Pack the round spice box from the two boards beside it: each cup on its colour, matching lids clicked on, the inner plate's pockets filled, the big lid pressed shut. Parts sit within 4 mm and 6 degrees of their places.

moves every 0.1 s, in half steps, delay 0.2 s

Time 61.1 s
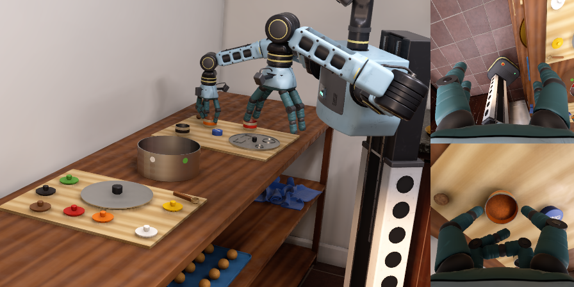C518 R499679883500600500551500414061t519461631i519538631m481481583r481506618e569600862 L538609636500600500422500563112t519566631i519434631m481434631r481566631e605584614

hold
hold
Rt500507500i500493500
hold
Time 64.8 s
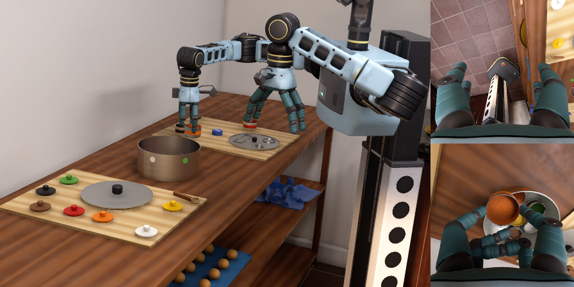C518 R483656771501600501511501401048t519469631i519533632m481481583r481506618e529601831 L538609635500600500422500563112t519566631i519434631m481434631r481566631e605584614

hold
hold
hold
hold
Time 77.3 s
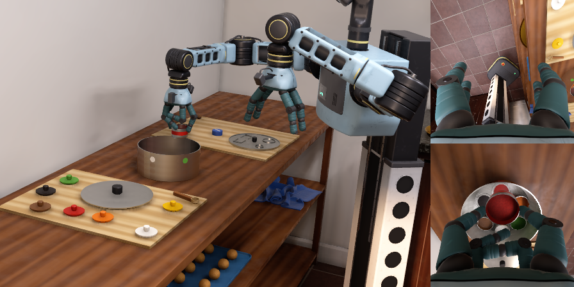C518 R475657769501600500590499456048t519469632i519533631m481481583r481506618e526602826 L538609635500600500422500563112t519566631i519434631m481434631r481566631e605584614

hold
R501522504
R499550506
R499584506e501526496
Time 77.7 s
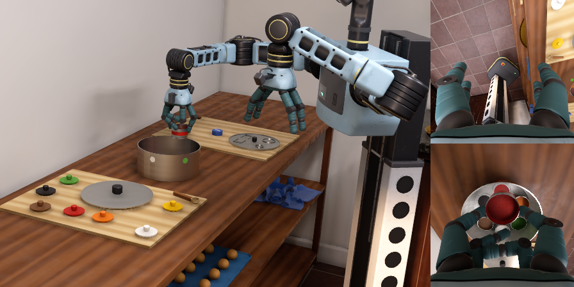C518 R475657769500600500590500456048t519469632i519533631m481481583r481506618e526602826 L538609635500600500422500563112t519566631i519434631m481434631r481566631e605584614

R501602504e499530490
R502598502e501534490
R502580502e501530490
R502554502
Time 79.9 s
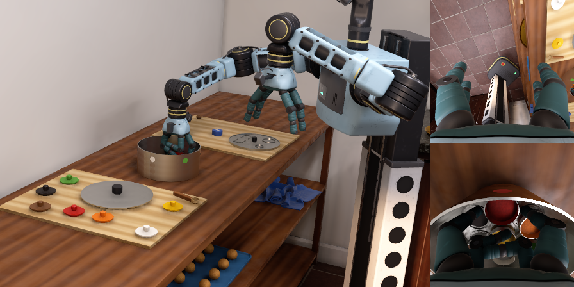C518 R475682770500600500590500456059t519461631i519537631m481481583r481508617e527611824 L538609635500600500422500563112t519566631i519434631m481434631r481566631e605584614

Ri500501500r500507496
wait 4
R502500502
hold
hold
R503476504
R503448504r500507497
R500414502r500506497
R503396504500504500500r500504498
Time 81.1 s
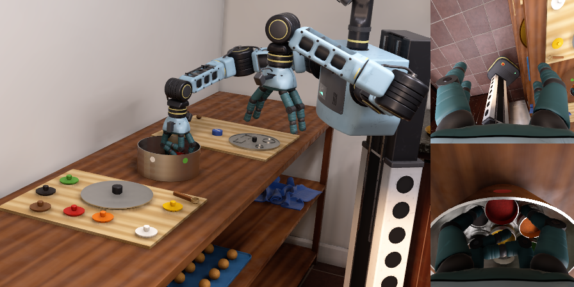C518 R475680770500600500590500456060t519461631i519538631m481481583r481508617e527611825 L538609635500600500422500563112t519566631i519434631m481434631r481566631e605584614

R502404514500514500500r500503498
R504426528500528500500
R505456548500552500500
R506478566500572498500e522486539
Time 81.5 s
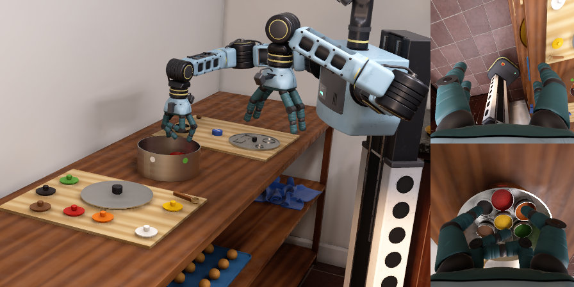C518 R475664771499600500588501452060t519461631i519538631m481481583r481506618e527605827 L538609635500600500422500563112t519566631i519434631m481434631r481566631e605584614

R506492580500586498500
R507498588500594498500
R507500590500598500500
R509502590500598500500
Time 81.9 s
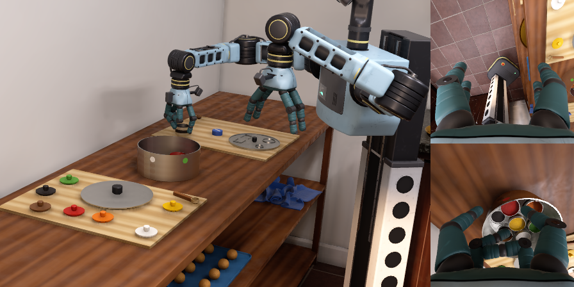C518 R476660782499600500560500420060t519461631i519538631m481481583r481506618e531603834 L538609635500600500422500563112t519566631i519434631m481434631r481566631e605584614

R507506590500598500500
R507510590500598500500
R507514588500598500500
R507518588500598500500
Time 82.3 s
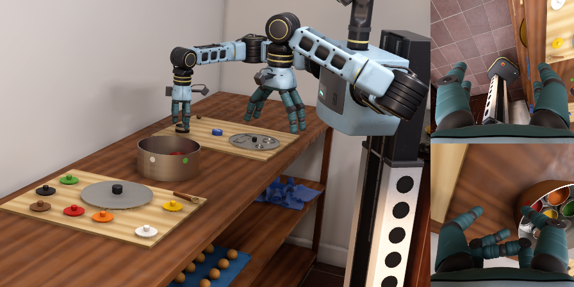C518 R477661797499600500506500400060t519461631i519538631m481481583r481506618e538603842 L538609635500600500422500563112t519566631i519434631m481434631r481566631e605584614

R507518588500598500500e530494528
R507518590500598500500
R509518590500598500500
R509518588500596500500
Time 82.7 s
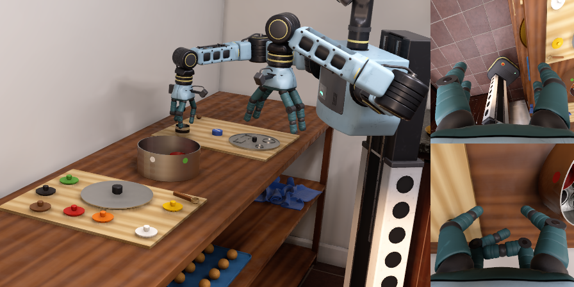C518 R477664812499600500450499413060t519461631i519538631m481481583r481506618e544603849 L538609635500600500422500563112t519566631i519434631m481434631r481566631e605584614

R509518588500596500500
R507518588500598500500
R507516588500598500500
R507516590500598500500
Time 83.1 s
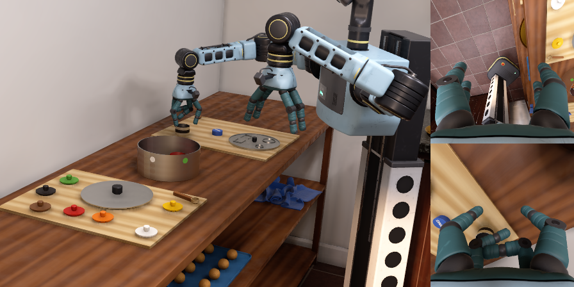C518 R478667828499600500411499455060t519461631i519538631m481481583r481506618e550603853 L538609635500600500422500563112t519566631i519434631m481434631r481566631e605584614

R509518590502598500500
R509518588502596500500
R508518584500592500500
R507514576500584500500
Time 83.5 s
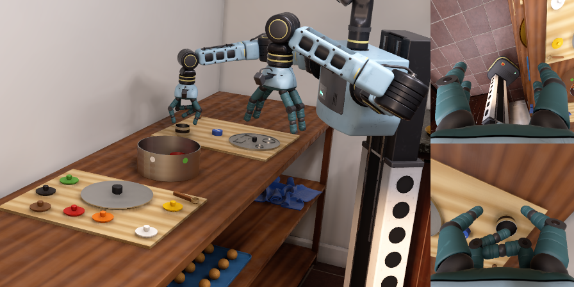C518 R479671843500600500401500512060t519461631i519538631m481481583r481506618e554603855 L538609635500600500422500563112t519566631i519434631m481434631r481566631e605584614

R505512562500568502500
R504508544502550502500
R504504526502530502500
hold
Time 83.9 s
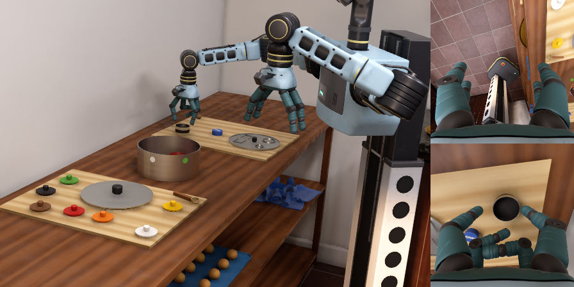C518 R480673855500600499417500556060t519461631i519538631m481481583r481506618e555603856 L538609635500600500422500563112t519566631i519434631m481434631r481566631e605584614

hold
R502498500500500500500
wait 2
R502512498
R502524498
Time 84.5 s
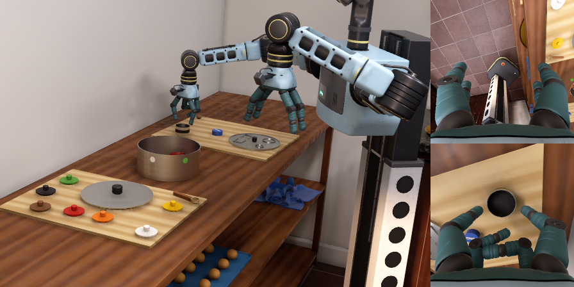C518 R480674858500600500423500563060t519461631i519538631m481481583r481506618e556603856 L538609635500600500422500563112t519566631i519434631m481434631r481566631e605584614

R502532498500500498500
R500530498
R502520498500500500500
R502510500
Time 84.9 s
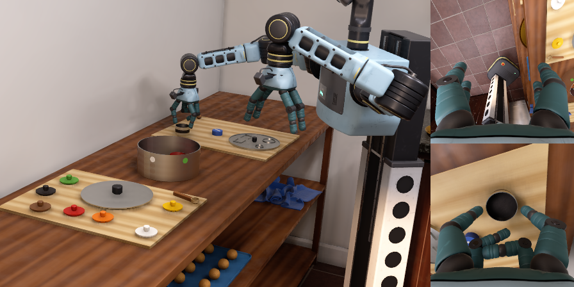C518 R480678857500600500423500563060t519461631i519538631m481481583r481506618e555604856 L538609635500600500422500563112t519566631i519434631m481434631r481566631e605584614

hold
hold
hold
hold
hold
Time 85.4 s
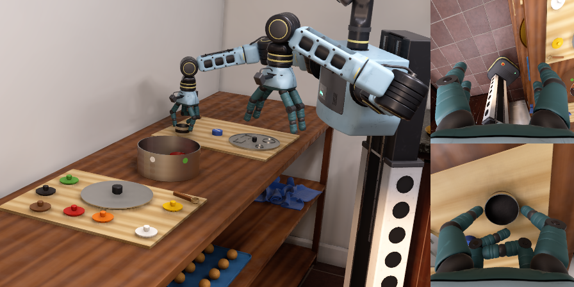C518 R480680857500600500423500563060t519461631i519538631m481481583r481506618e554605855 L538609635500600500422500563112t519566631i519434631m481434631r481566631e605584614

hold
R502496498
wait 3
Rt500507500i500493500
hold
Rt500506500
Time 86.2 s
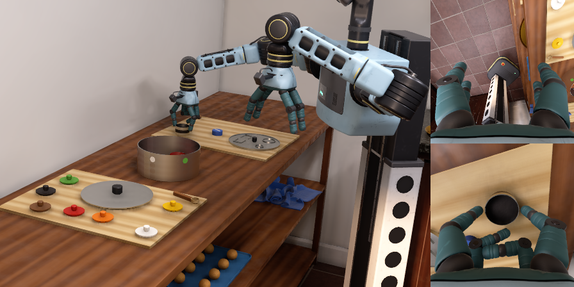C518 R480680857500600500423500563060t519462631i519538631m481481583r481506618e554605855 L538609635500600500422500563112t519566631i519434631m481434631r481566631e605584614

hold
Rt500504499i500496499
Rt500505499i500495499
Rt500507499i500493499
Ri500491499
Rt500507499i500490499
Ri500488499
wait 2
R509482507500506500500
R520466515500514500500
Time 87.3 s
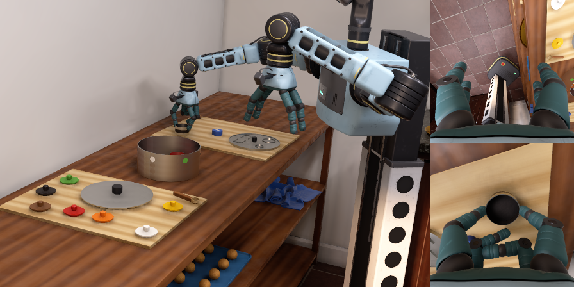C518 R480680857500600500423500563048t519469631i519533631m481481583r481506618e554605855 L538609635500600500422500563112t519566631i519434631m481434631r481566631e605584614

R539458535500530500500
R558460550500546500500
R574464564500558500500
R583464571500566500500
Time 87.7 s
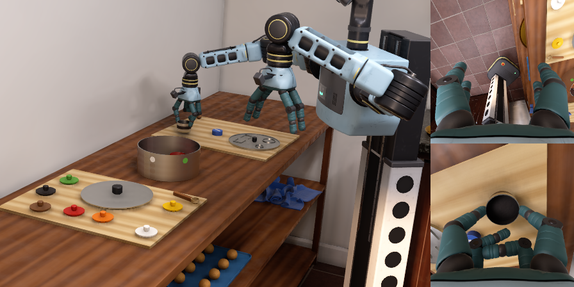C518 R483676860500600500428500569048t519469631i519533632m481481583r481506618e558603857 L538609635500600500422500563112t519566631i519434631m481434631r481566631e605584614

R586464574500570500500
R586464576500570498500e574478520
R586466576500570498500e571484516
R586466576500570498500
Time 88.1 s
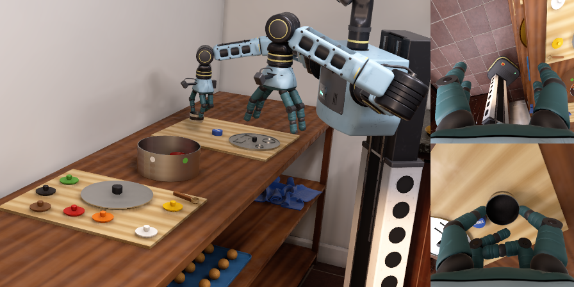C518 R496670871499600500457500590047t519469631i519533632m481481583r481506618e570598862 L538609636500600500422500563112t519566631i519434631m481434631r481566631e605584614

R588468576500570500500
R588468576500570500500
R588466576500570500500
R586464574500568500500
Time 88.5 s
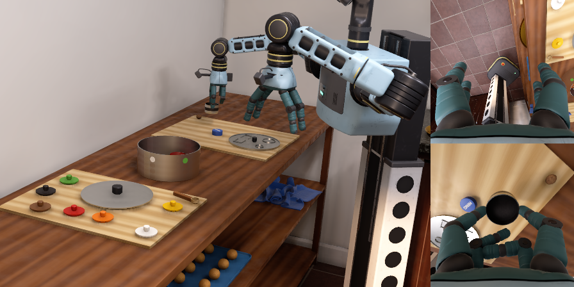C518 R510664885500600500498500600047t519469631i519533632m481481583r481506618e583595864 L538609636500600500422500563112t519566631i519434631m481434631r481566631e605584614

R583466571500566498500
R576470566500560498500
R562476554500548498500
R546482540502536500500
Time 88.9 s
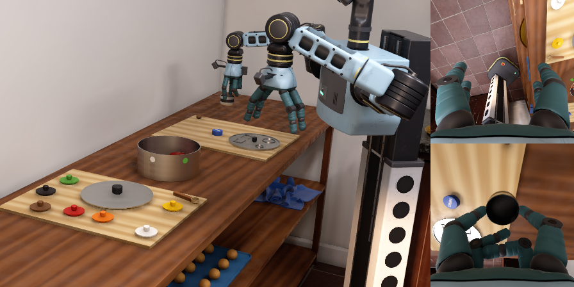C518 R524659898500600500538500593047t519469631i519533632m481481583r481506618e593593864 L538609636500600500422500563112t519566631i519434631m481434631r481566631e605584614

R527488520502520500500
hold
R504496501
hold
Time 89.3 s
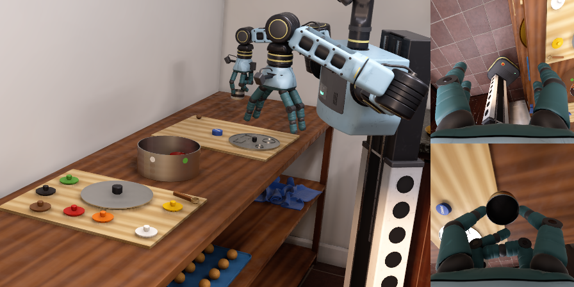C518 R533656905500600500559500581047t519469631i519533632m481481583r481506618e596591864 L538609636500600500422500563112t519566631i519434631m481434631r481566631e605584614

R502498500500500500500
hold
B502502500
B506508502
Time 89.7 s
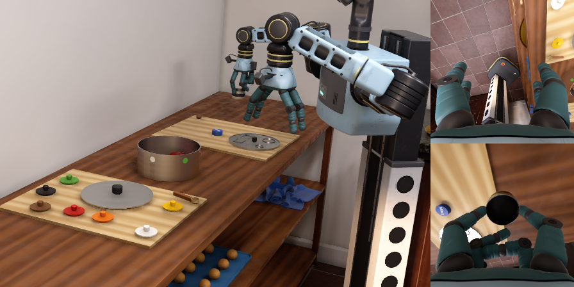C518 R533655906500600500560500580047t519469631i519533632m481481583r481506618e597591864 L538609636500600500422500563112t519566631i519434631m481434631r481566631e605584614

B513518504
B521527505
B527535506
B532542508
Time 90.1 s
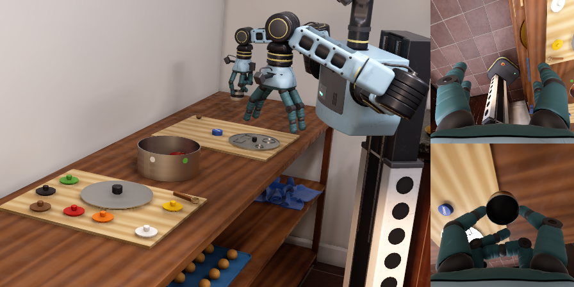C518 R531656902500600499560501580047t519469631i519533632m481481583r481506618e594591859 L538609632500600500422500562112t519566631i519434631m481434631r481566631e604584609

B535548510
B538551510
B539553510
B539553510
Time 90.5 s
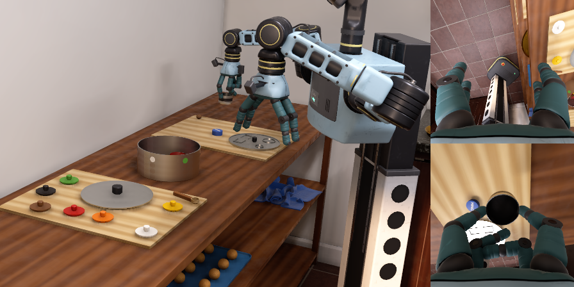C518 R518655879500600500558500582047t519469631i519533632m481481583r481506618e582591839 L531609609500600500420500560112t519566631i519434631m481434631r481566631e598584589

B538551510
B535546509
B531541508
B526535507
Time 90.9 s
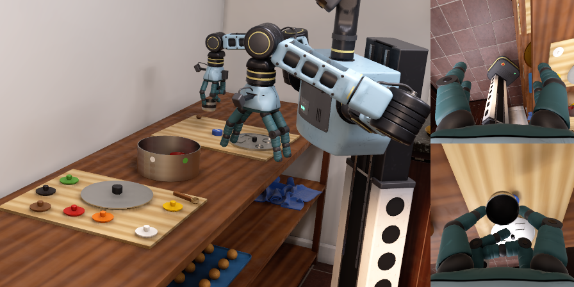C518 R502655850500600500555500583047t519469631i519533632m481481583r481506618e568591812 L523609581500600500419500558112t519566631i519434631m481434631r481566631e591584563

B520527505
B513517503
B507508502
B505505501
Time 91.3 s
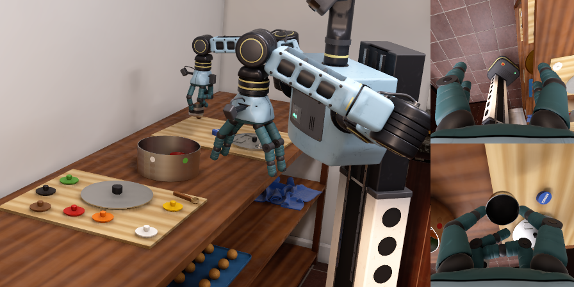C518 R492655830500600500553500585047t519469631i519533632m481481583r481506618e559591794 L519610561500600501417500556112t519566631i519434631m481434631r481566631e587584545

B509510502
B517519504
B525528506
B532535508
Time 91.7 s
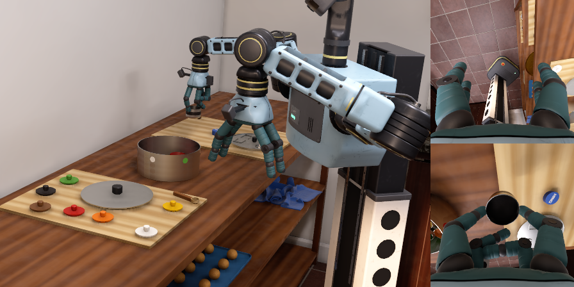C518 R490656827500600499553500585047t519469631i519533632m481481583r481506618e556591789 L518608558500600500417500556112t519566631i519434631m481434631r481566631e586584540

B537541509
B540545510
B543548511
B544549511
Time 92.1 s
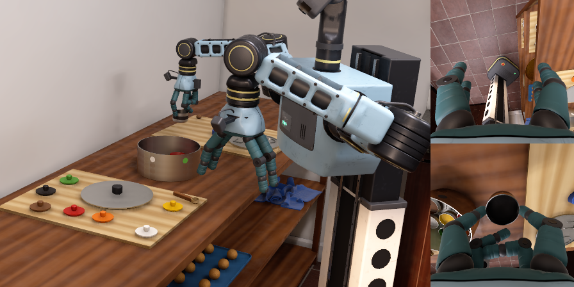C518 R478655805500600500551500586047t519469631i519533632m481481583r481506618e546591771 L512609537500600500416500554112t519566631i519434631m481434631r481566631e581584523

B543549511
B541546510
B538542509
B533537508
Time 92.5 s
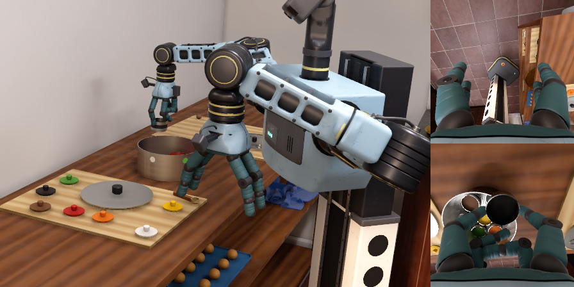C518 R462655776500600500548500588047t519469631i519533632m481481583r481506618e531591744 L504609509500600500414500551112t519566631i519434631m481434631r481566631e574584497

B526530507
B519521505
B512513503
hold
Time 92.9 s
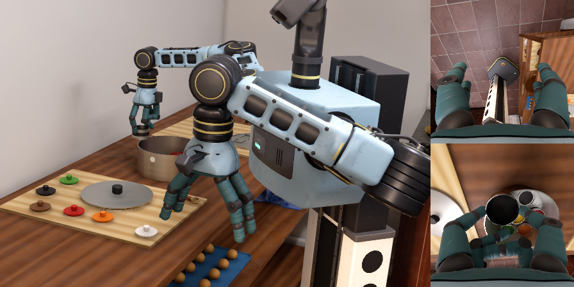C518 R451655753500600500546500589047t519469631i519533632m481481583r481506618e520591722 L500610487500600501413500549112t519566631i519434631m481434631r481566631e570584477

hold
hold
R500500500
hold
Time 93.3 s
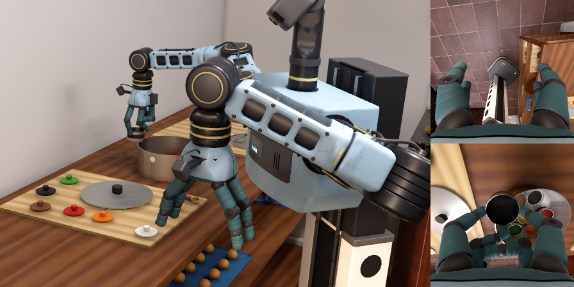C518 R449655749500600500546500589047t519469631i519533632m481481583r481506618e518591718 L499609483500600500413500549112t519566631i519434631m481434631r481566631e569584473

hold
hold
hold
R507488507500504500500
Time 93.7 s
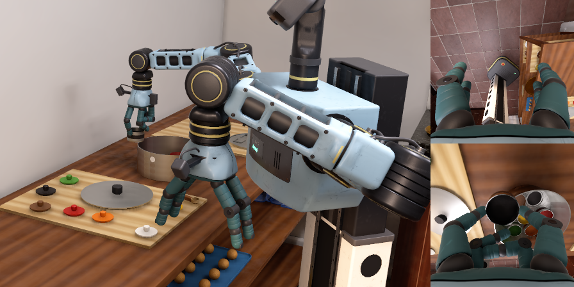C518 R448655749500600500546500589047t519469631i519533632m481481583r481506618e518591718 L499609483500600500413500549112t519566631i519434631m481434631r481566631e568584473

R514480514500510502500
R524482527500522502500
R536494541500532500500
R547506558500542500500
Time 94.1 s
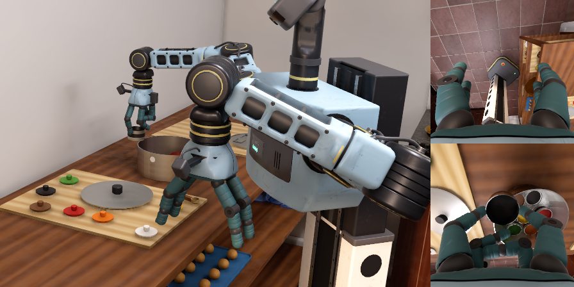C518 R449654750500600500547500588047t519469631i519533632m481481583r481506618e518591718 L499609483500600500413500549112t519566631i519434631m481434631r481566631e569584473

R555516569500548500500
R555518569500550500500
R551518561502546500500
R541512549502536500500
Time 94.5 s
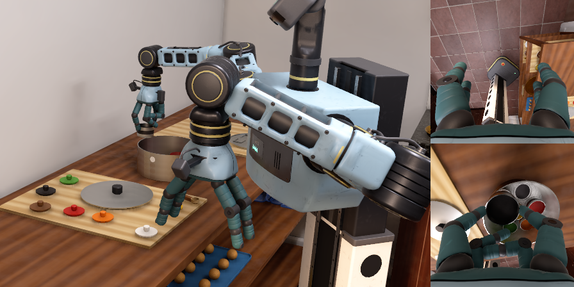C518 R456654759500600500566500575047t519469631i519533632m481481583r481506618e520591718 L499609483500600500413500549112t519566631i519434631m481434631r481566631e568584473

R529508534502526500500
R517504520
hold
hold
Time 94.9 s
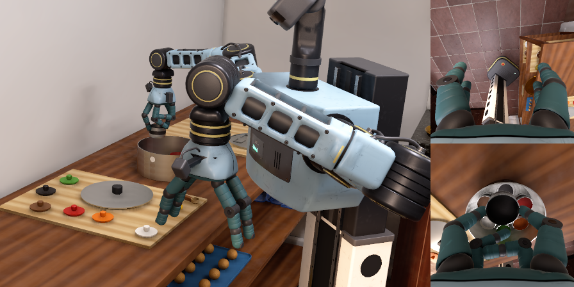C518 R463657768500600499581500558047t519469631i519533632m481481583r481506618e520592718 L499609483500600500413500549112t519566631i519434631m481434631r481566631e568584473

hold
hold
R504520497
R504548497
R504582497
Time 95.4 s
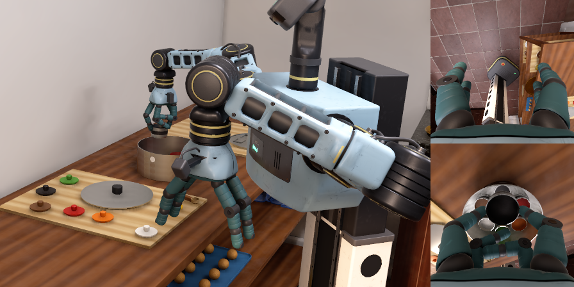C518 R464658769500600500583500556047t519469631i519533632m481481583r481506618e520592718 L499609483500600500413500549112t519566631i519434631m481434631r481566631e568584473

R502600500
R502594500
R502574500502502502500
R502550500
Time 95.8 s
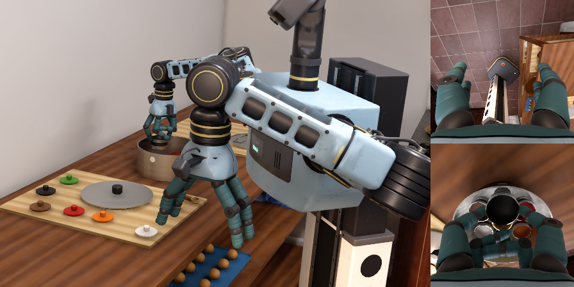C518 R464670769500600500583500556047t519469631i519533632m481481583r481506618e518595718 L499609483500600500413500549112t519566631i519434631m481434631r481566631e569584473

R502532498
hold
R504504499
hold
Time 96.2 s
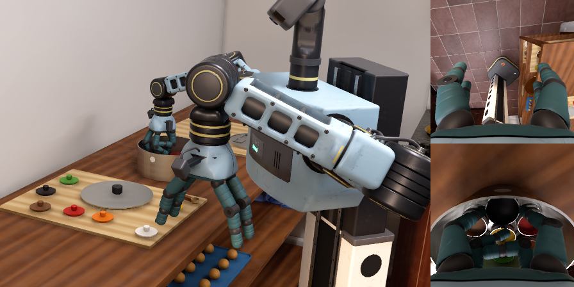C518 R464681769500600500583500555047t519469631i519533632m481481583r481506618e514598718 L499609483500600500413500549112t519566631i519434631m481434631r481566631e568584473

hold
hold
Rt500491500i500506500
Rt500485499i500510500
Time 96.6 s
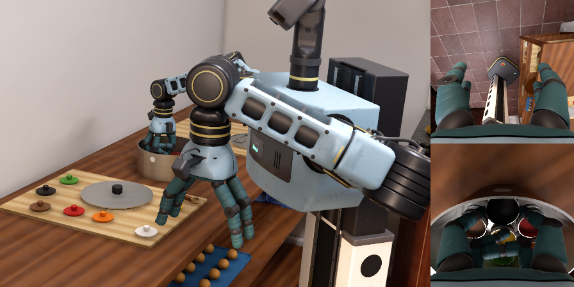C518 R464681769500600501583500555047t519469631i519533632m481481583r481506618e514598718 L499609483500600500413500549112t519566631i519434631m481434631r481566631e568584473

Rt500481498i500513499
R502500500t500494500i500506500r500507495
Rt500504501i500499500r500509494
Rt500515501i500494500r500507495
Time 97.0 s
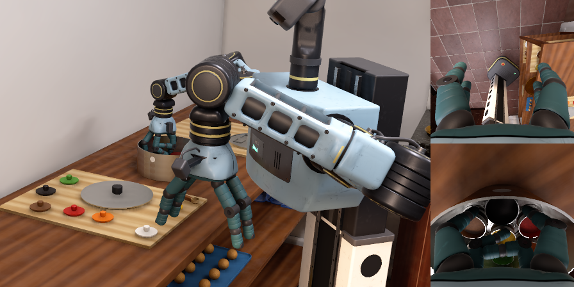C518 R464681769500600501583500555072t519453630i519542631m481481583r481506618e515598718 L499609483500600500413500549112t519566631i519434631m481434631r481566631e568584473

Rr500504497
Rt500504500i500497500r500503498
Rt500497500i500499500
Ri500501500
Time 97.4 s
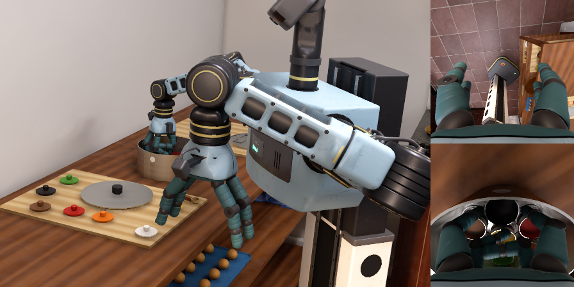C518 R464682769500600501583500555056t519466631i519538631m481481583r481507617e514599718 L499609483500600500413500549112t519566631i519434631m481434631r481566631e568584473

hold
Rr500504498
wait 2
R502476500r500506497
R502448498r500507496
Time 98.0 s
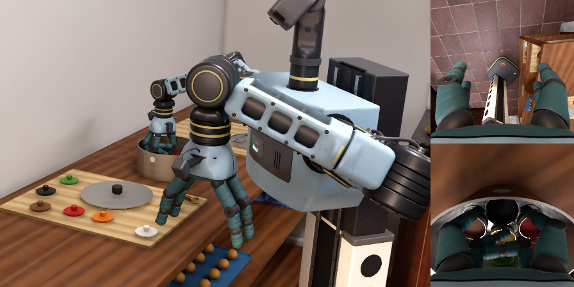C518 R464682769500600501583500555060t519462631i519538631m481481583r481506617e514599718 L499609483500600500413500549112t519566631i519434631m481434631r481566631e568584473

R501416496r500506497
R497398492498498500500r500504498
R483406478498494500500
R464426459498490500500
